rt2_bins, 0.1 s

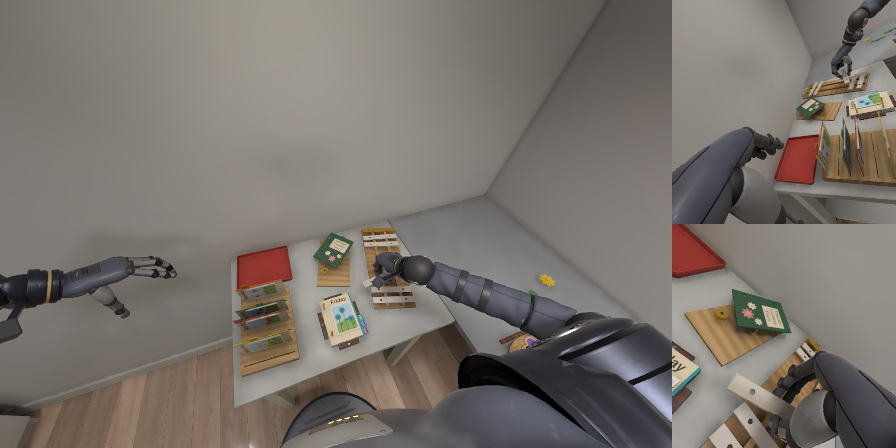R 441 -293 92, 0 0 -100, 100 4 0, 18, tips 15 29 124, 24 62 126, 6 63 125, -9 41 59, -21 40 54. L 484 314 281, 0 -24 -97, -51 84 -21, 96, tips 15 12 123, 21 -106 124, 4 -106 125, -13 -107 122, -28 -104 102. Base. Camera 125 -25 770, 64 -21 -74, -31 -95 0

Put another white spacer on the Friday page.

0 126 136 131 128 128 143 247 128 128 128 128 128 128 128 128 128 128 128 128 128 128 128 128 128 128 128 128 128 0 128 128 128 128 128 128 128 128 128 128 128 128 128 128 128 128 128 128
